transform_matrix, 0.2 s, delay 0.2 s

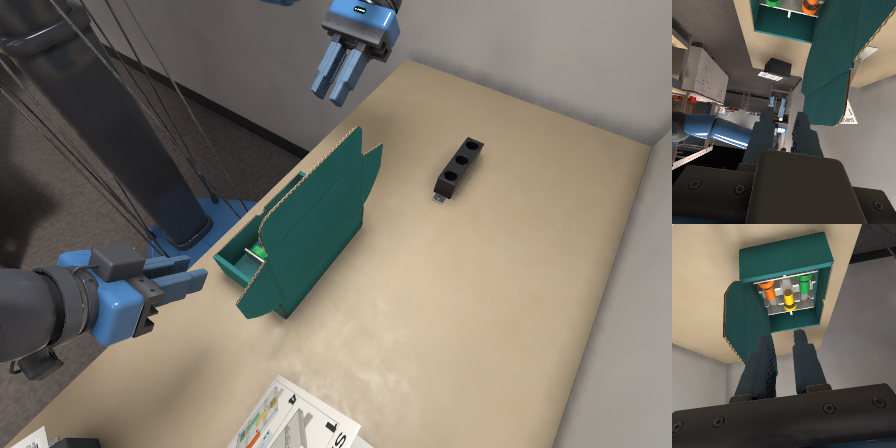R 534 -185 229, -1 67 -74, -100 -2 0, 22. L 530 123 306, 1 -83 -56, 100 1 0, 22. Base. Camera 801 -211 617, -34 42 -84, 80 60 -3
right matrix: 0.012 -1.000 -0.010 0.534 -0.745 -0.016 0.667 -0.185 -0.667 0.000 -0.745 0.229; gripper: 0.022
left matrix: -0.008 1.000 0.010 0.530 0.560 0.013 -0.828 0.123 -0.828 -0.001 -0.560 0.306; gripper: 0.022
base: 0.000 0.000 0.000

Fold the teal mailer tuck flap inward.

right matrix: 0.009 -1.000 -0.008 0.538 -0.745 -0.012 0.667 -0.186 -0.667 0.000 -0.745 0.231
left matrix: -0.009 1.000 0.010 0.536 0.560 0.013 -0.828 0.123 -0.828 -0.002 -0.560 0.307
